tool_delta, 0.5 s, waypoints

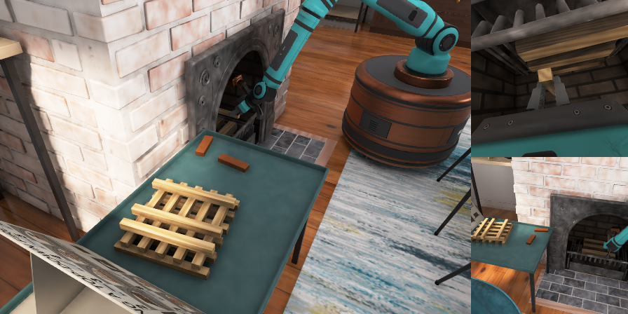R 15 819 1444, -63 70 34, -46 1 -89, 19. Base. Camera 1100, 2 60 80, 100 -3 0

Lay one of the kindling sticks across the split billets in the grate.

R525461579499501501490 B500500500
